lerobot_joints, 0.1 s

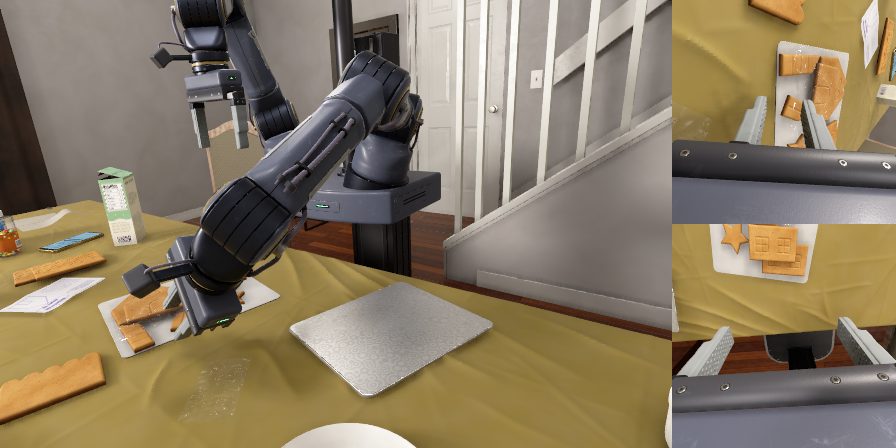R joints -39 41 1 78 -16 75 47, 441 63 261, 0 0 -100, 0 -100 0, 110. L joints 22 73 13 37 14 75 -33, 662 223 52, 7 -73 -68, -19 -68 71, 36. Torso joints 478. Camera 883 708 312, -72 -63 -29, -63 77 -7
{"right_j1.pos": -39.4, "right_j2.pos": 41.1, "right_j3.pos": 1.0, "right_j4.pos": 78.0, "right_j5.pos": -16.5, "right_j6.pos": 74.9, "right_j7.pos": 46.5, "right_grip.pos": 100, "left_j1.pos": 22.5, "left_j2.pos": 73.4, "left_j3.pos": 13.1, "left_j4.pos": 36.7, "left_j5.pos": 14.5, "left_j6.pos": 75.5, "left_j7.pos": -32.5, "left_grip.pos": 33, "t1.pos": 478.1}

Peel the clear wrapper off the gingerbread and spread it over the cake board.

{"right_j1.pos": -39.4, "right_j2.pos": 41.1, "right_j3.pos": 1.0, "right_j4.pos": 78.0, "right_j5.pos": -16.5, "right_j6.pos": 74.9, "right_j7.pos": 46.5, "right_grip.pos": 100, "left_j1.pos": 22.5, "left_j2.pos": 73.1, "left_j3.pos": 13.1, "left_j4.pos": 37.0, "left_j5.pos": 14.5, "left_j6.pos": 75.3, "left_j7.pos": -32.5, "left_grip.pos": 33, "t1.pos": 478.1}
